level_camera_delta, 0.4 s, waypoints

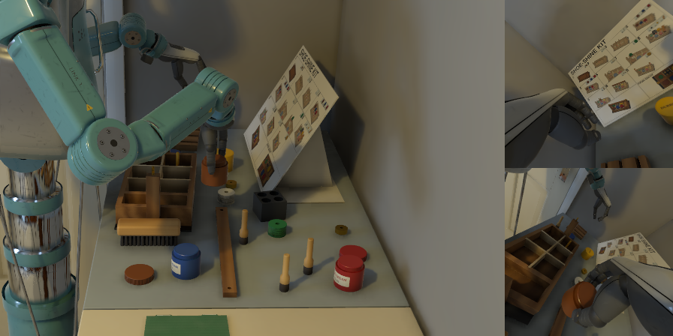R -47 651 1454, 0 100 0, 14 0 99, 49, tips 15 15 124, 24 80 125, 6 80 125. L -119 631 1873, 27 96 11, -89 30 -35, 12, tips 15 -33 125, 24 -61 126, 6 -60 125. Base. Camera 800, 2 41 91, 100 -5 0

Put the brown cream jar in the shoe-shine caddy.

R415514609501447501485t501518497i499491499m500490498 L500500500500500500501t499500500i500500500m500500500 B500500500
